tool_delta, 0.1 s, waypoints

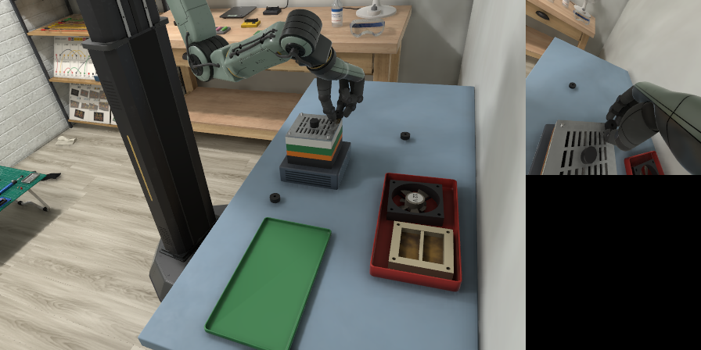R 129 473 866, 0 100 0, 78 0 63, 17, tips 20 39 148, 30 75 149, 8 74 149, -13 48 76. Camera 623, -7 60 80, 99 12 0

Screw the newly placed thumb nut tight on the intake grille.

R501501499500500528484t502526491i498488496m500488495r500500496
